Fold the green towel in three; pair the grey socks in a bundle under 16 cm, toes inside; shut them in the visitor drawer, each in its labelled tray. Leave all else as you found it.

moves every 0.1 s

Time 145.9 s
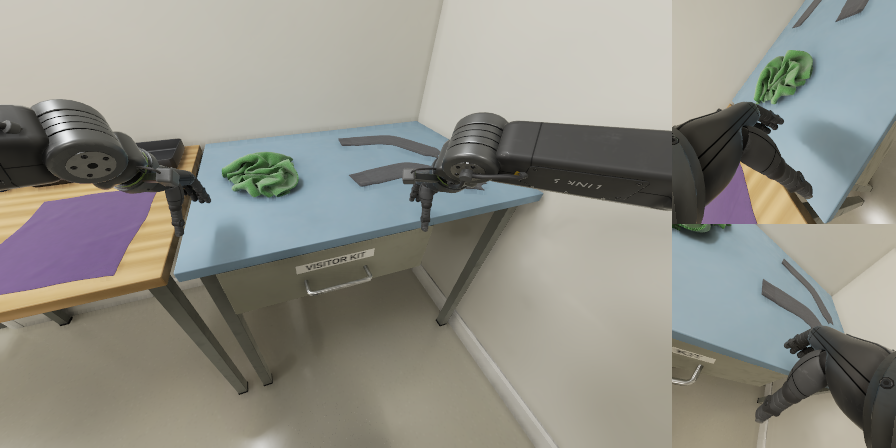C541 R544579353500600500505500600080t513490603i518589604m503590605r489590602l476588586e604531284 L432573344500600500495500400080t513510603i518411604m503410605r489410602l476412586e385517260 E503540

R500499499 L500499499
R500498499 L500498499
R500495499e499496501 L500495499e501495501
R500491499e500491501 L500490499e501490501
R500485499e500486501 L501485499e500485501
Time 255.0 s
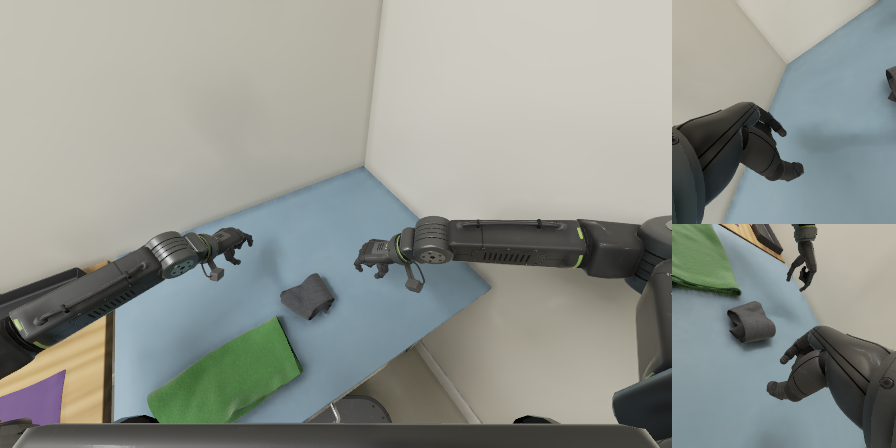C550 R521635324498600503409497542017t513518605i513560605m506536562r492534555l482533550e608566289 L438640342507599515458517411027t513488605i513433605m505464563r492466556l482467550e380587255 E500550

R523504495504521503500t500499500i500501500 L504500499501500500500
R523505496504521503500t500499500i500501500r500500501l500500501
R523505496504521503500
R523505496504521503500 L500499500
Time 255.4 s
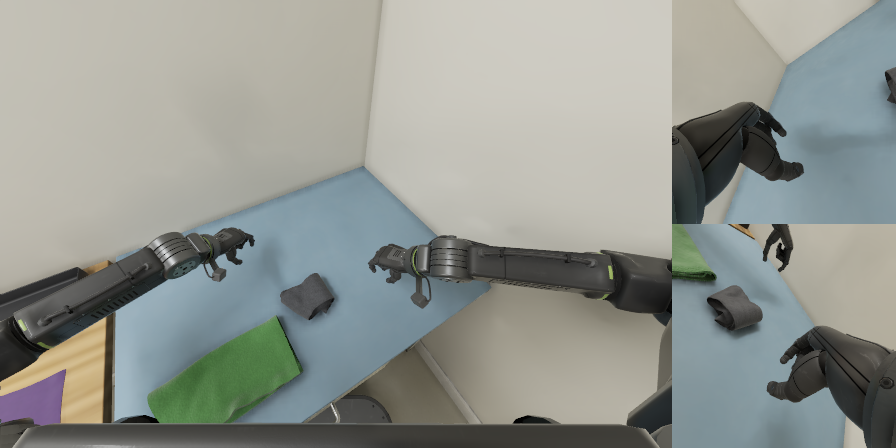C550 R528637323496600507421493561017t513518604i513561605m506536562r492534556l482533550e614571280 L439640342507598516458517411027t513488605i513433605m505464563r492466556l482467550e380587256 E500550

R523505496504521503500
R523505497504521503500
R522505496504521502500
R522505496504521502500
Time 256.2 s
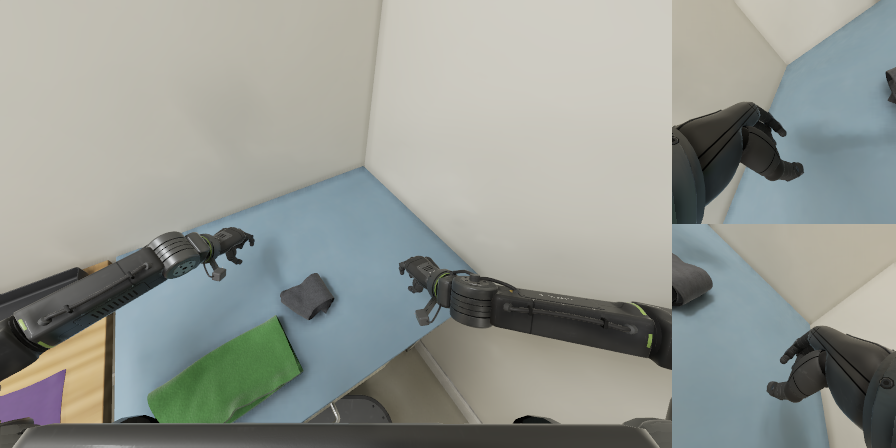C550 R545641322496598519466481592018t513518604i513561605m506536562r492534556l482533550e621578264 L439640342507598516458517411027t513488605i513433605m505464563r492466556l482467550e380587256 E500550

R522505497504521502500
R522504497504521502500
R522505496504521503500
R521504496504519502500
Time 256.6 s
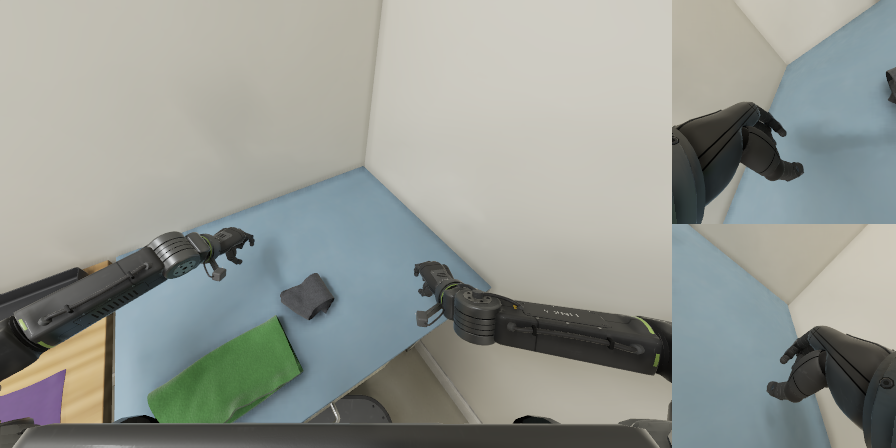C550 R553642321499597525492475597018t513518604i513561605m506536562r492534556l482533550e622578261 L439640342507598516458517411027t513488605i513433605m505464563r492466556l482467550e380587256 E500550

R515503497503513501500
hold
hold
R500500499500501500500
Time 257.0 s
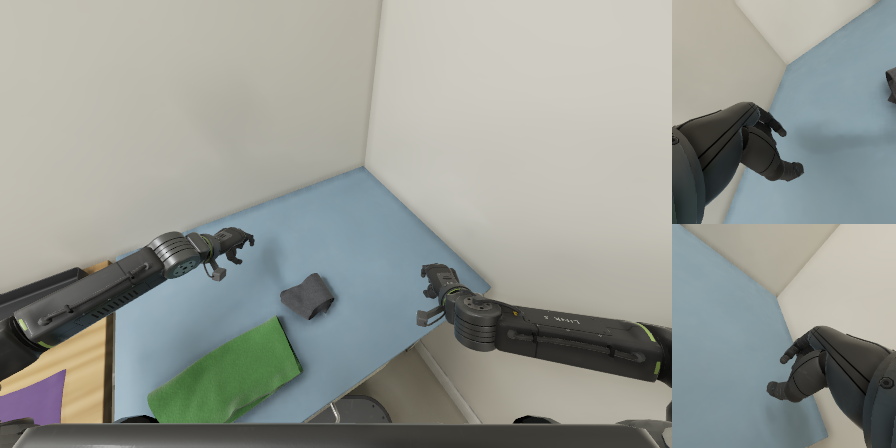C550 R556643321500596527500473596018t513518604i513561605m506536562r492534556l482533550e622579259 L439640342507598516458517411027t513488605i513433605m505464563r492466556l482467550e380587256 E500550

hold
hold
hold
B495501505
B485503513
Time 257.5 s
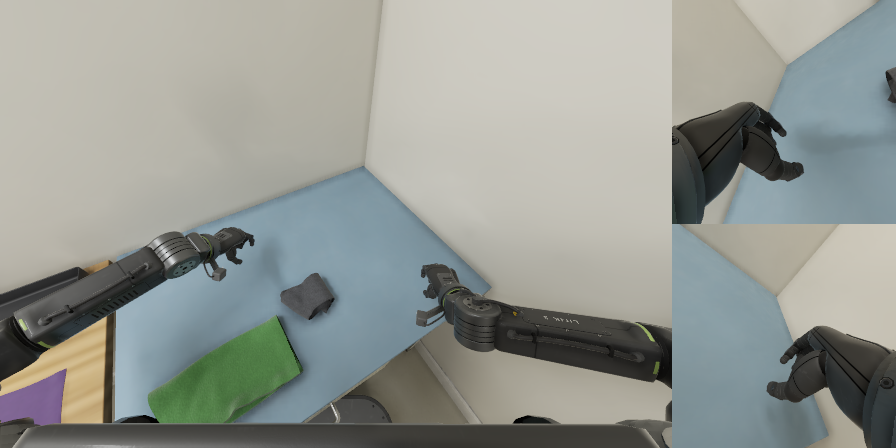C550 R556643320500597526501474597018t513518604i513561605m506536562r492534556l482533550e621579259 L438640342507599515458517411027t513488605i513433605m505464563r492466556l482467550e380587255 E500550

B474505522
B465507530
B456508538
B449509544
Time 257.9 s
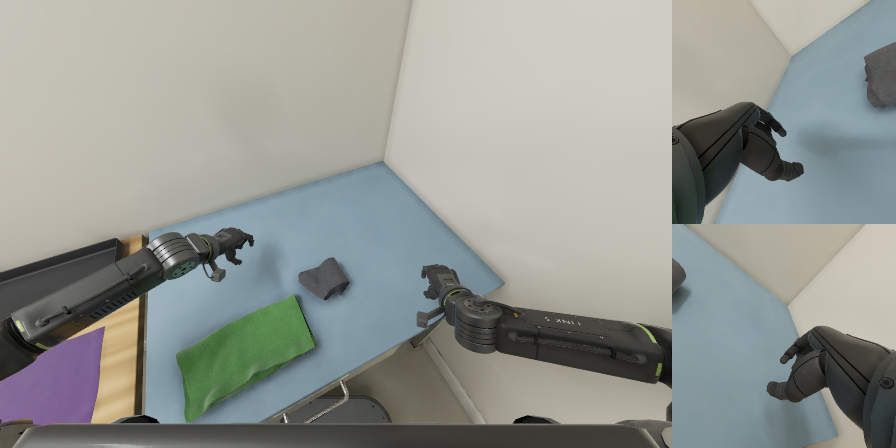C550 R556643320500596526501474596018t513518604i513561605m506536562r492534556l482533550e620579258 L438640341507598516458517411027t513488605i513433605m505464563r492466556l482467550e378587250 E500550

B443510550
B438511554
B435511556
L500499498 B434511557
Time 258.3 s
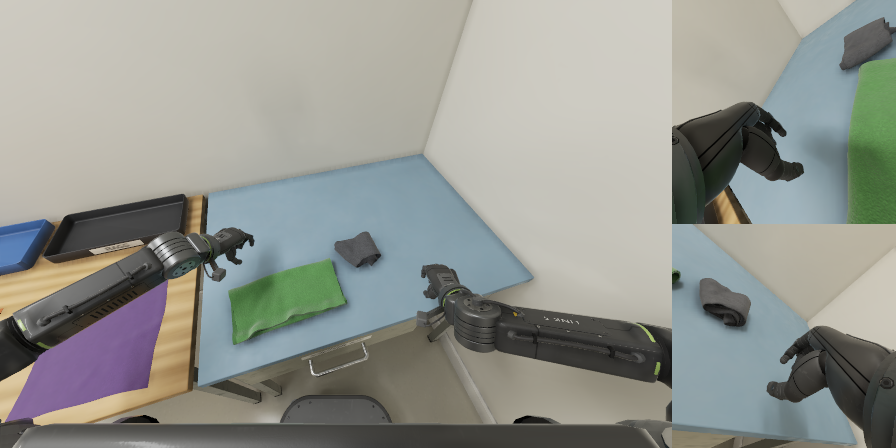C550 R556643320500596526501474596018t513518604i513561605m506536562r492534556l482533550e622579259 L439640342507598516458517411027t513488605i513433605m505464563r492466556l482467550e380587256 E500550

B435511557
B438511555
B442510551
B447509546
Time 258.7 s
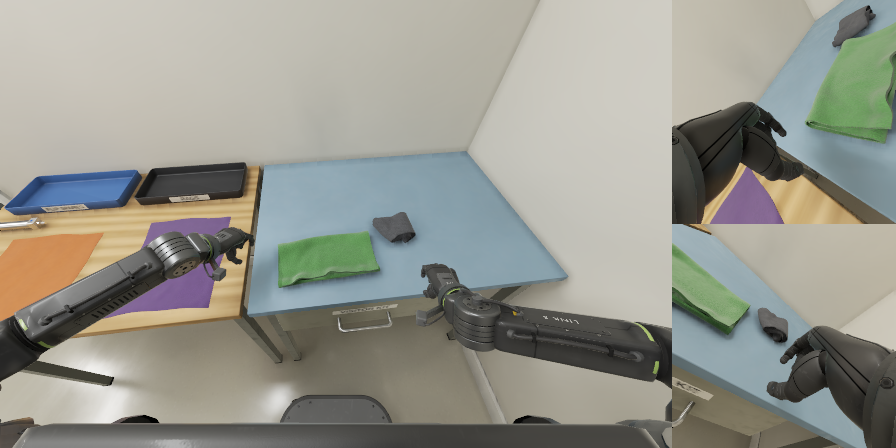C550 R556643321500596527501473596018t513518604i513561605m506536562r492534556l482533550e621580259 L439640342508598516458518411027t513488605i513433605m505464563r492466556l482467550e379588252 E500550

B455508539
B463507532
B473506524
B483504515
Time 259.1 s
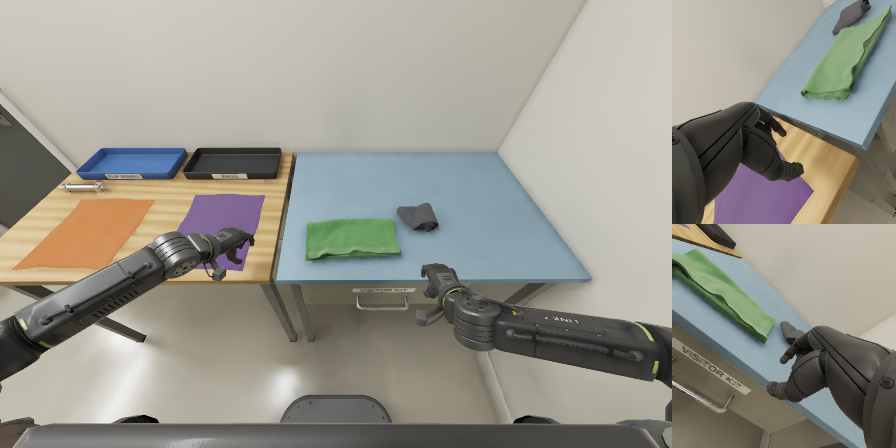C550 R556643321500596527501473596018t513518604i513561605m506536562r492534556l482533550e622580261 L439640343508598516458518411027t513488605i513433605m505464563r492466556l482467550e380588258 E500550

hold
hold
hold
hold
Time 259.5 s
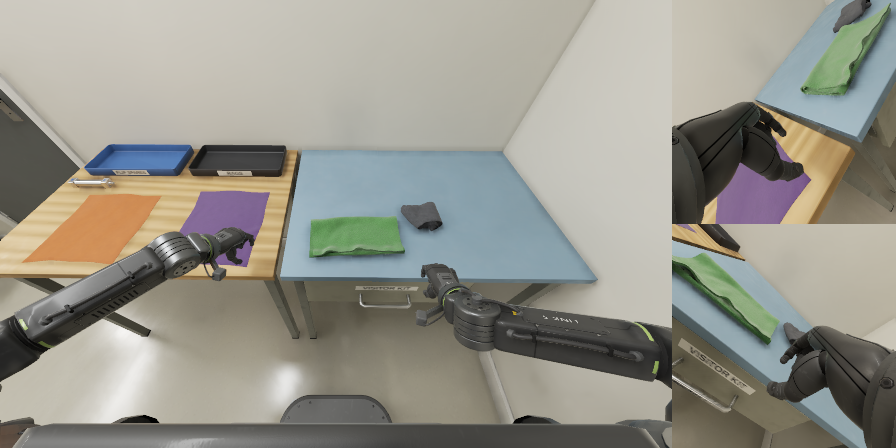C550 R556643321500597526501474597018t513518604i513561605m506536562r492534556l482533550e621580259 L438640342507599516458517411027t513488605i513433605m505464563r492466556l482467550e380588256 E500550

hold
hold
hold
hold
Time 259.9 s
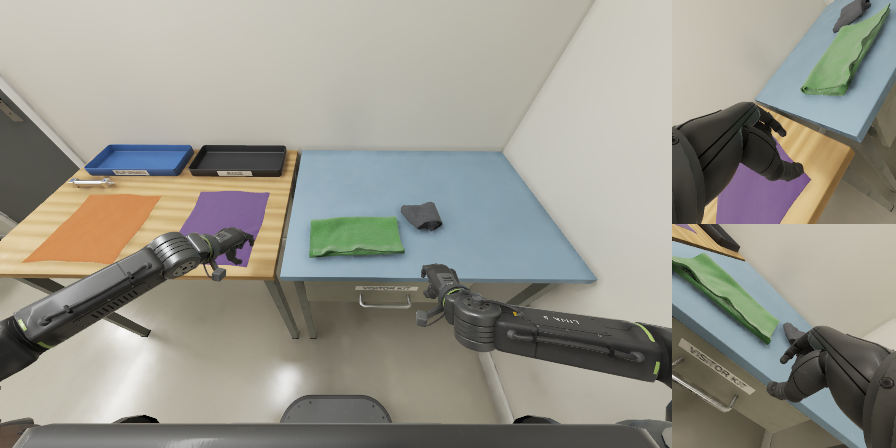C550 R556643321500596526501474596018t513518604i513561605m506536562r492534556l482533550e622580260 L438640342507598516458517411027t513488605i513433605m505464563r492466556l482467550e380587256 E500550

hold
hold
hold
R491510492
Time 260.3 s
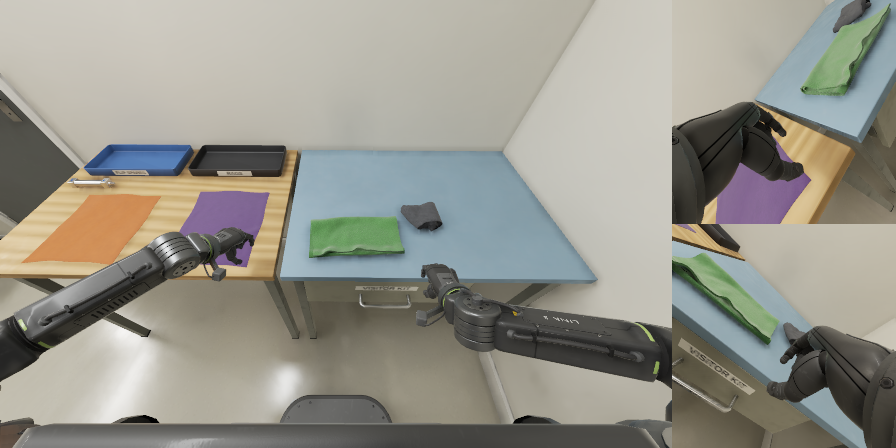C550 R556643321500596526501474596018t513518604i513561605m506536562r492534556l482533550e622580260 L438640342507598516458517411027t513488605i513433605m505464563r492466556l482467550e380587256 E500550

R481523487
R474536484
R473545485
R477552492e475537510
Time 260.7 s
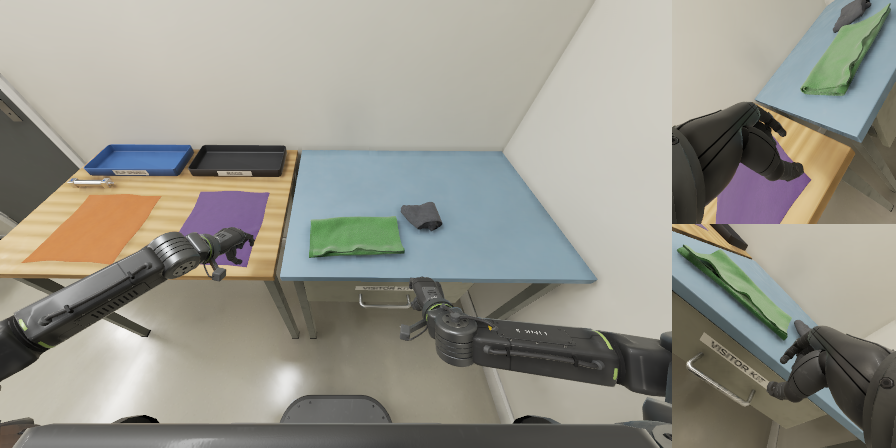C550 R549652317500596526501474596018t513518604i513561605m506536562r492534556l482533550e616590262 L438640342507598516458517411027t513488605i513433605m505464563r492466556l482467550e380587256 E500550

R484556502e474533510
R492558511e475528510
R497558516499500500500e475525508
R500554516e476523507
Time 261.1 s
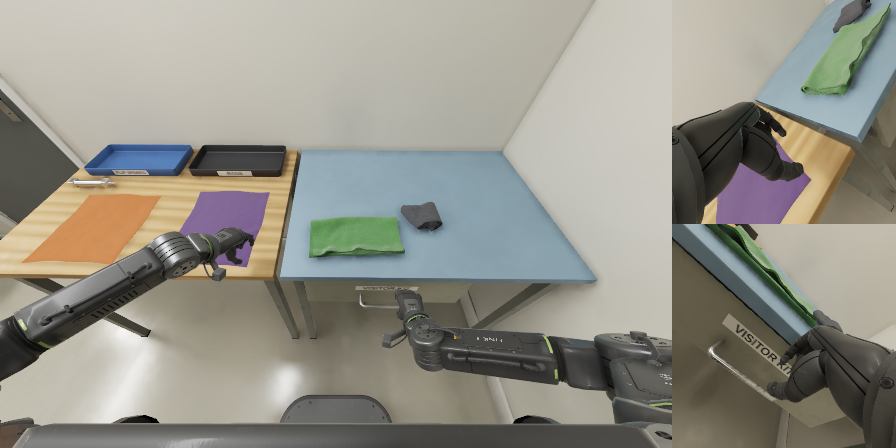C550 R544675319501597526501474597018t513518604i513561605m506536562r492534556l482533550e607601266 L438640342507598516458517411027t513488605i513433605m505464563r492466556l482467550e380587256 E500550

R501549515e476521506
R501541512e479518505
R501535510e481516504
R501529508e482513504
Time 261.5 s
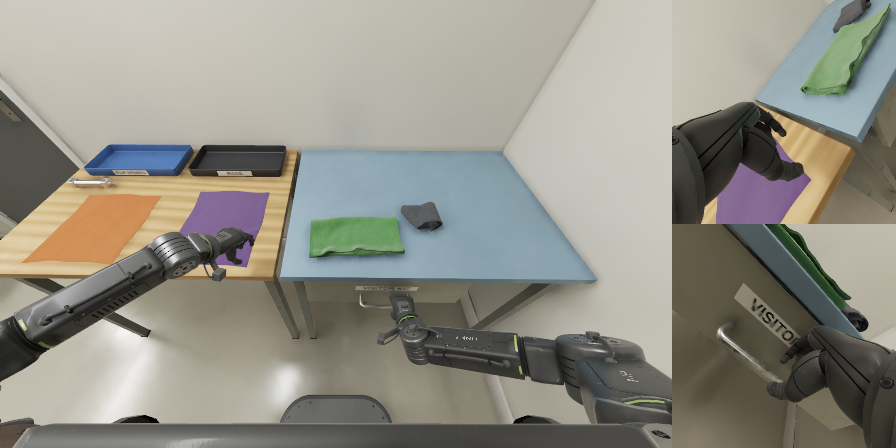C550 R544690323500597526501474597018t513518604i513561605m506536562r492534556l482533550e599608267 L439640342507598516458517411027t513488605i513433605m505464563r492466556l482467550e380588256 E500550

R501525507
R500516504
hold
hold
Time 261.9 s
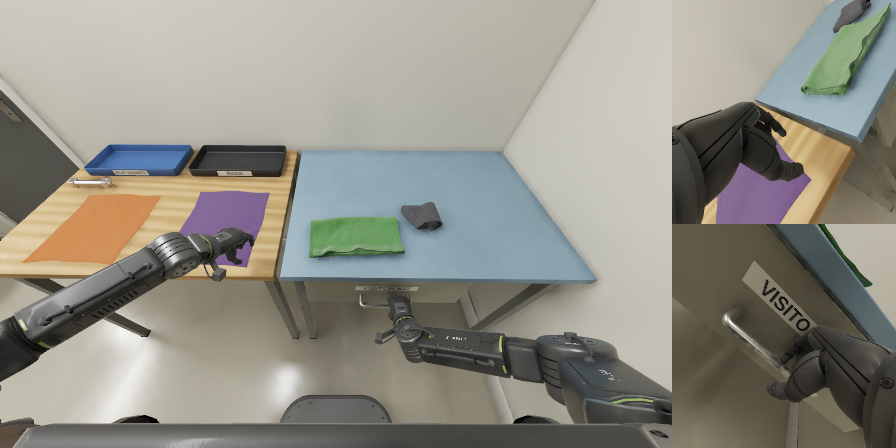C550 R544698326500597526501474597018t513518604i513561605m506536562r492534556l482533550e595611268 L439640342507598516458517411027t513488605i513433605m505464563r492466556l482467550e380588256 E500550

hold
Rt500503500i500499500
Rt500505500i500497500
hold
Rt500504500i500497500
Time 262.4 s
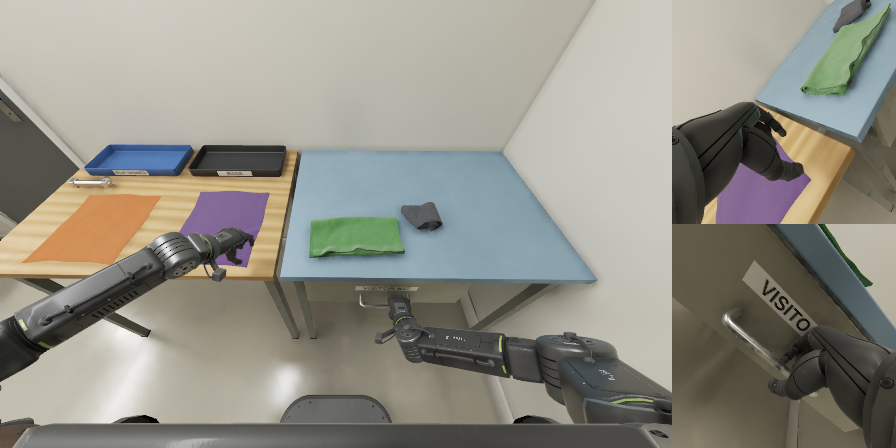C550 R544698326501597526501474597012t513522604i513558605m506536562r492534556l482533550e595611268 L439640342507598516458517411027t513488605i513433605m505464563r492466556l482467550e380588256 E500550

Rt500504500i500497500
Ri500497500
Rt500504500i500497500
Rt500504500i500497500
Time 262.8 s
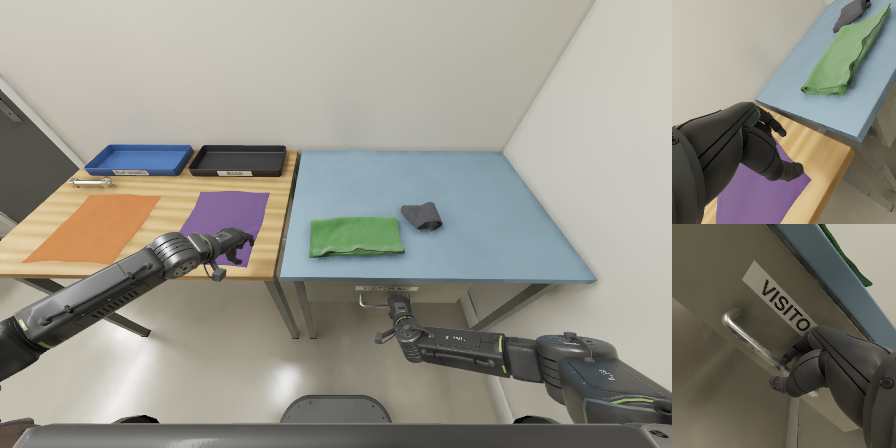C550 R544698326501597526501474597006t513526604i513555605m506536562r492534556l482533550e595611268 L439640342507598516458517411027t513488605i513433605m505464563r492466556l482467550e380588256 E500550

Rt500504500i500497500
Rt500504500i500497500
Rt499504500i500497500
Rt499504500i500496500
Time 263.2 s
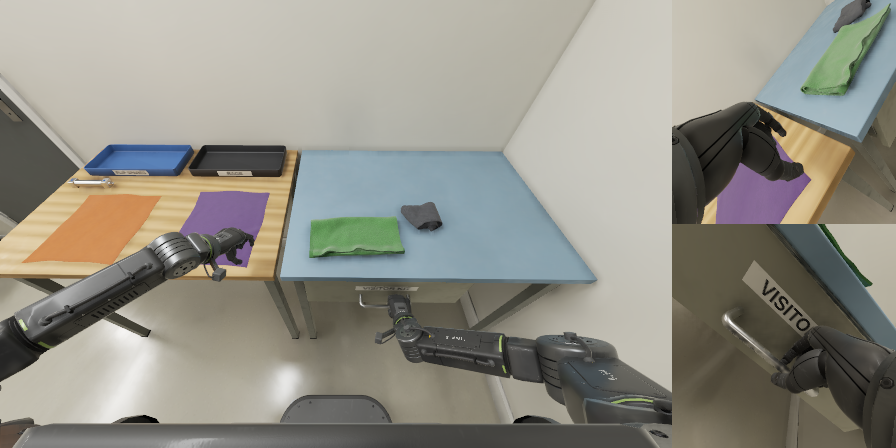C550 R544698326501597526501474597001t513531605i513552605m506536562r492534556l482533550e595611268 L439640342507598516458517411027t513488605i513433605m505464563r492466556l482467550e380588256 E500550

Rt500504500i500499500
Rt500504500i500501500
Rt500502500i500498500
Rt501512495i502486495m500500499r500500498l500500499
Rt504527485i506471486m500500498l501500498
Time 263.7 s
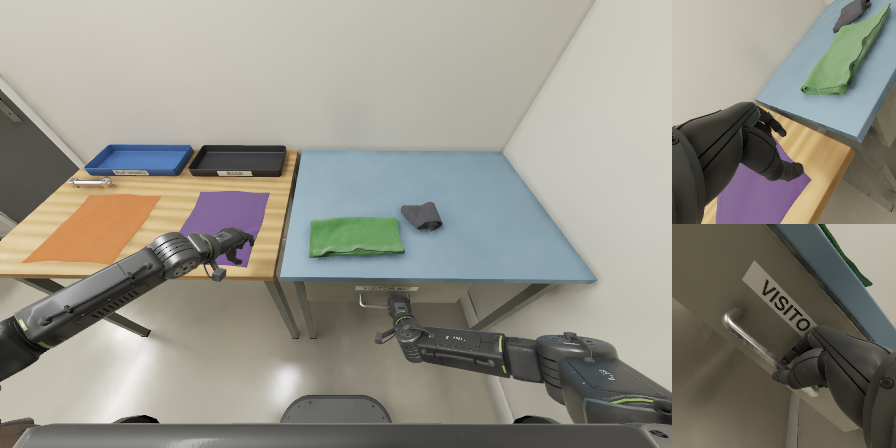C550 R544698326501597526501474597000t513535604i513551605m506536562r492534556l482533550e595611268 L439640342507598516458517411027t513488605i513433605m505464563r492466556l482467550e380588256 E500550

Rt506537473i509462473m500500497r500500497
Rl501500498
Ri509465475m500500497r500500498l501500498
Rt506532476i508466476r500500498l500500498
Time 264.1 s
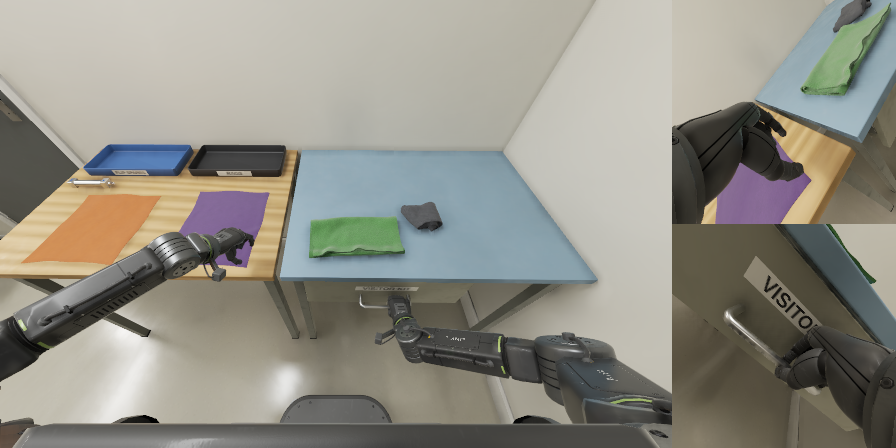C550 R544699325501597525501475597000t513540602i514547603m506536558r492534553l483533547e594611267 L438640342507599516458517411027t513488605i513433605m505464563r492466556l482467550e380587255 E500550

Rm500500497r500500498l500500498
R500495499
Rm500500497r500500498l500500498
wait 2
R500495484500500500500m500501498r500501498l500501499
R500495469499500500500
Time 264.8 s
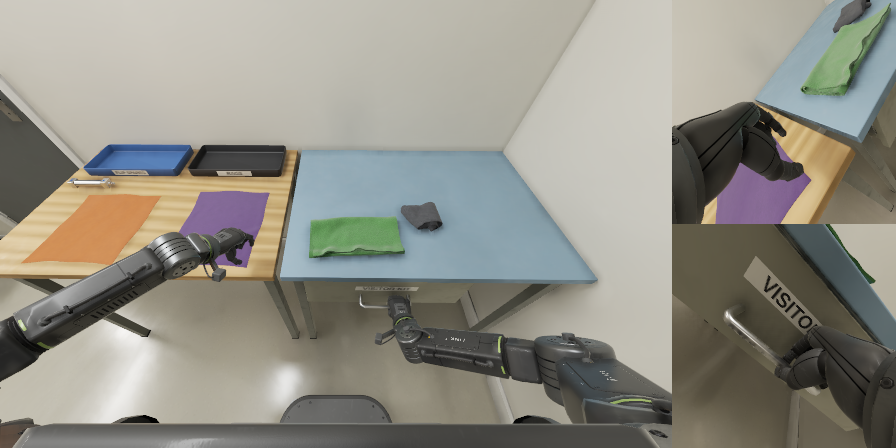C550 R544699325501597525501475597000t514540602i514548604m506537554r492534549l482533545e594612267 L438640342507599516458517411027t513488605i513433605m505464563r492466556l482467550e380587255 E500550

R499495452498500500500
R499495440497500500500e515498480
R499494437497500501500r499501499l500501499e514498479
R499495439497500501500e513498479
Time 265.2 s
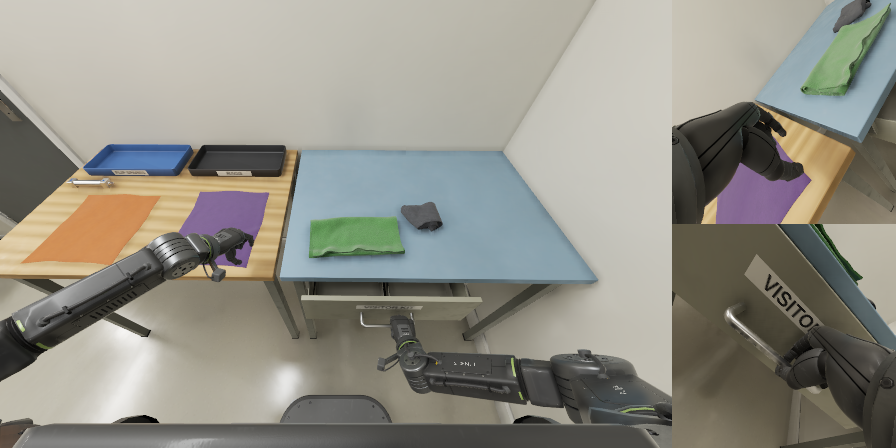C550 R544699307500598522501478598000t514541601i514549604m506537553r492535548l482534544e598611260 L438640341507598516458517411027t513488605i513433605m505464563r492466556l482467550e380587255 E500550

R499495441497500500500e511499478
R499495441497500500500e509499478
R499495440497500500500e508499478
R499495439497500500500e507500477
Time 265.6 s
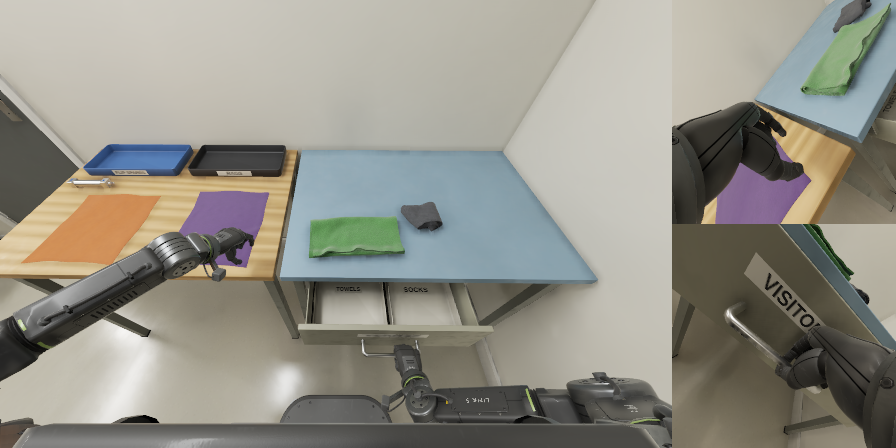C550 R544699287500598518501482598000t514541601i514549604m506537553r491535548l482535543e601612252 L438640342507599516458517411027t513488605i513433605m505464563r492466556l482467550e380587255 E500550

R499495439497500500500e506501472
R499495439497500500500e506501462
R499495440497500500500e505499453
R499495439497500500500e504497449
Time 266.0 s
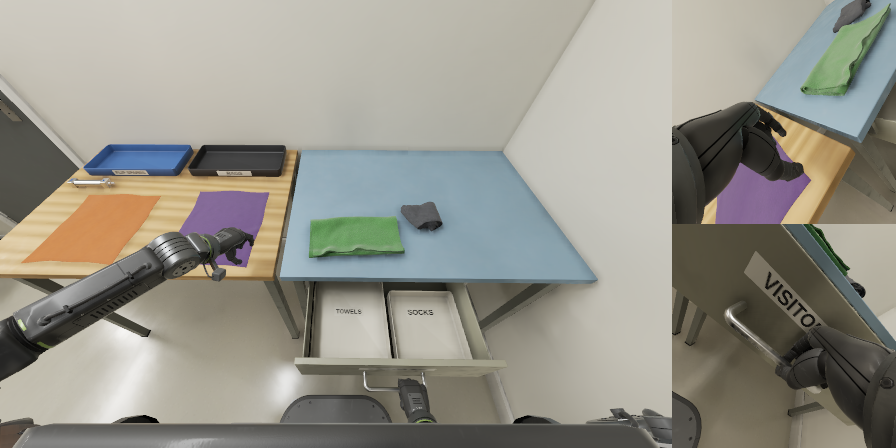C550 R543699266500599514501486599000t514541601i514549604m506537553r491535548l482535543e602613240 L438640342507599516458517411027t513488605i513433605m505464563r492466556l482467550e380587256 E500550

R499495439497500500500e502495448
R499495440497500500500e501493452
R500495447497500500500e500492458
R500495457e499492468
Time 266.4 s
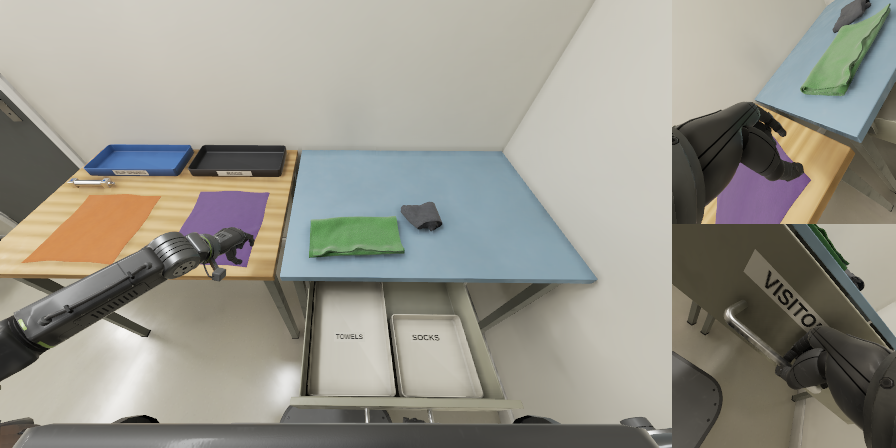C550 R543699247500599510501490599000t514541601i514548604m506537553r491535548l482535543e602611224 L438640342507598516458517411027t513488605i513433605m505464563r492466556l482467550e380587256 E500550

R500495472e500494481
R500495486499500500500e501496491
R500495495
hold
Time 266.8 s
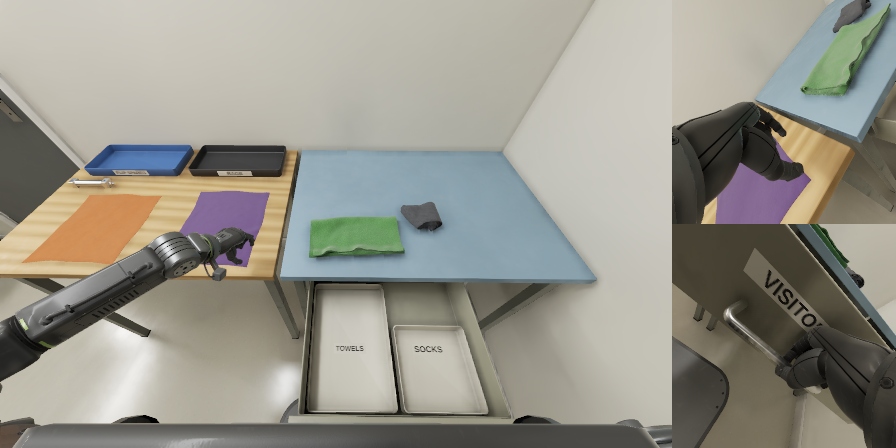C550 R543699240500600509501491600000t514541601i514548604m506537553r491535548l482535543e602611219 L438640342507598516458517411027t513488605i513433605m505464563r492466556l482467550e380588257 E500550

hold
Rt504524484i506471483r500501499
Rt501509496i502489496r500501500
Rt500499500i500501500r500499500
Ri500501500r500499500
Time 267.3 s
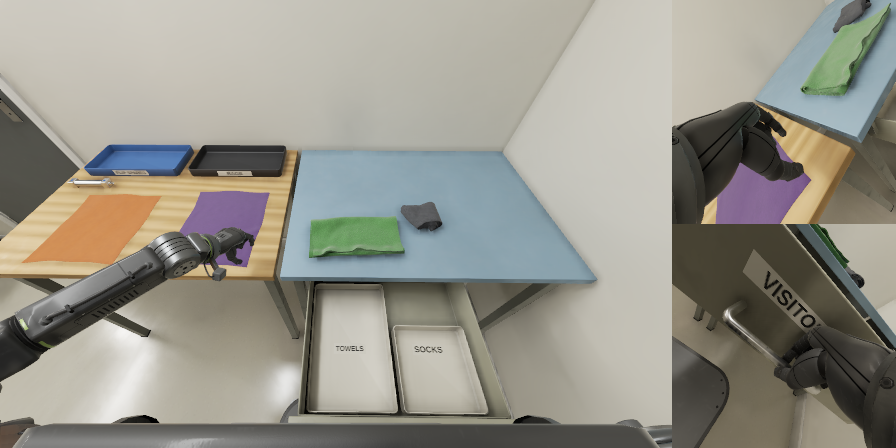C550 R543699240500600509501491600000t514539602i514550605m506537553r491536547l482535543e602610219 L438640342507598516458517411027t513488605i513433605m505464563r492466556l482467550e380588256 E500550

Rt500500499i500501499
Rt500499499i500500499
Rt500493500i500503499m500500501r500500501l500500501
Rt499484501i499507500m500499505r500499503l501498502
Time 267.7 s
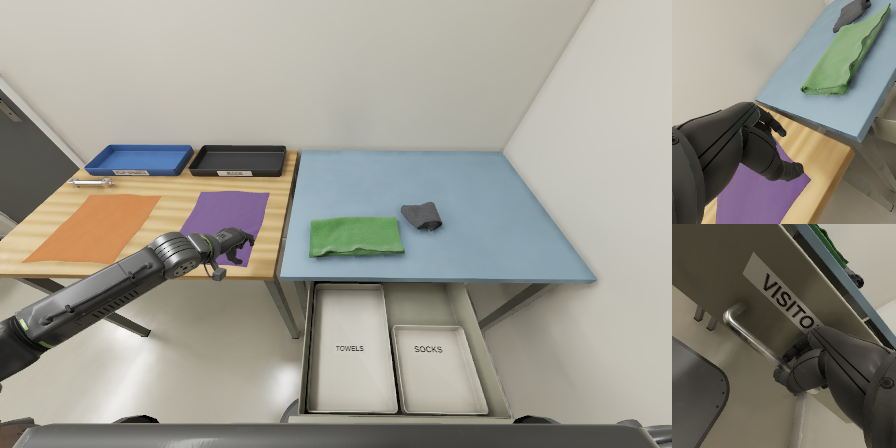C550 R543698240500600509501491600000t514534602i513555604m506537553r491535548l482535543e602610219 L438640342507598516458517411027t513488605i513433605m505464563r492466556l482467550e380588257 E500550

Rt499483502i499509501m499500506l500499504
Rt499489502i499508501r500499505l500499503
Ri500502500m500500505r500500504
Ri500497500l500500501
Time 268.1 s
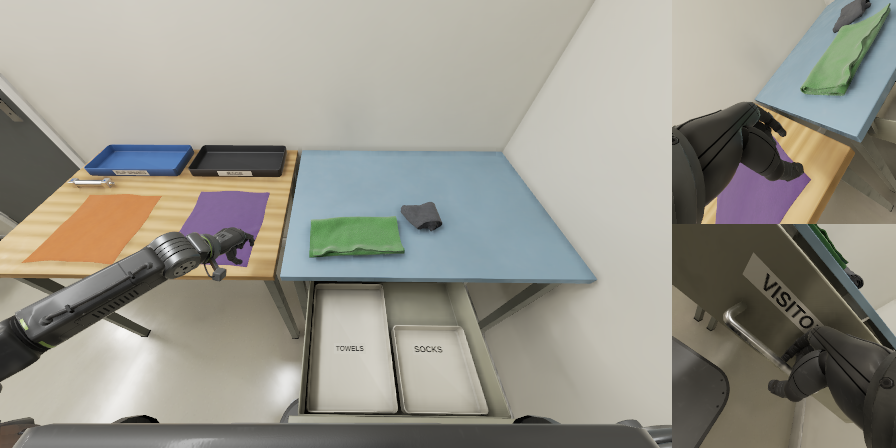C550 R543698240500600509501491600017t512521604i513563605m505537559r492533553l482533547e602610219 L439640342507598516458517411027t513488605i513433605m505464563r492466556l482467550e380588257 E500550

Ri500495500r500500503l501500501
Rm500500501r500500502l501500501
Rl500500501
Rl500500501
Rm500500501l500500501
Rl500500501
hold
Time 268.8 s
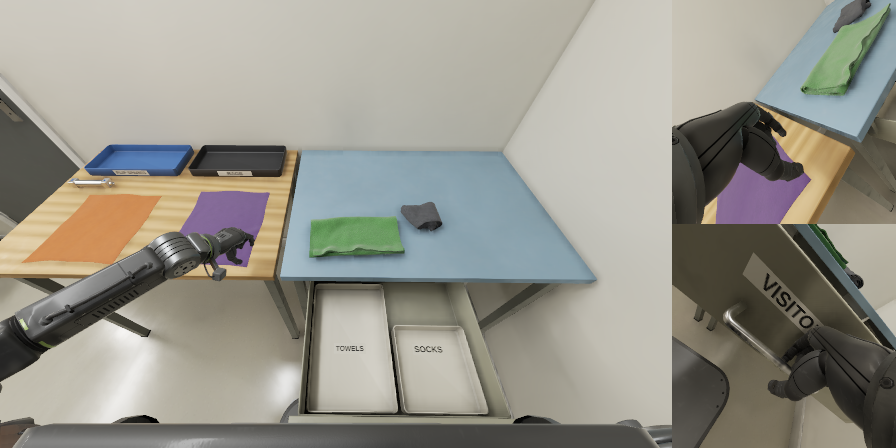C550 R543698240500600509501491600014t513520604i513559605m506536562r492534555l482533549e602610219 L439640342507598516458517411027t513488605i513433605m505464563r492466556l482467550e380588257 E500550

Rl500500501 Le497492504
Rl501500501 Le495485508
Le494480510
Le495480510
